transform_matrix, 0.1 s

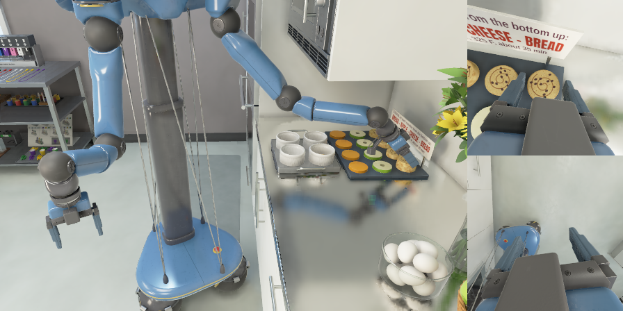R 474 -426 45, 0 0 -100, 0 -100 0, 94. L 630 702 59, 30 61 -73, 89 -45 0, 78. Base. Camera 1266 -356 680, -77 40 -50, 46 89 -1
right matrix: 1.000 0.000 0.002 0.474 0.000 -1.000 0.000 -0.426 0.002 0.000 -1.000 0.045; gripper: 0.094
left matrix: 0.332 0.893 0.305 0.630 0.652 -0.451 0.609 0.702 0.681 -0.004 -0.732 0.059; gripper: 0.078
base: 0.000 0.000 0.000

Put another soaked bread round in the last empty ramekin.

right matrix: 1.000 0.000 0.001 0.474 0.000 -1.000 0.000 -0.426 0.001 0.000 -1.000 0.045
left matrix: 0.332 0.892 0.305 0.630 0.652 -0.451 0.609 0.702 0.681 -0.003 -0.732 0.051
